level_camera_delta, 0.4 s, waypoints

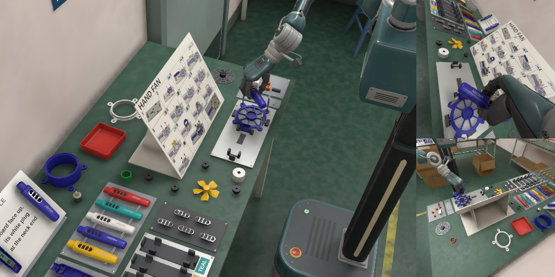R 213 1074 1263, 0 100 0, -92 0 -39, 24, tips 15 27 124, 24 66 125, 7 66 125, -10 43 56, -22 42 51. Base. Camera 1963, 4 72 69, 100 -5 0

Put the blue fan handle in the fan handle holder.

R529497579499442500485t503528490i498487495m499486495r500500500l500500500 B500500500
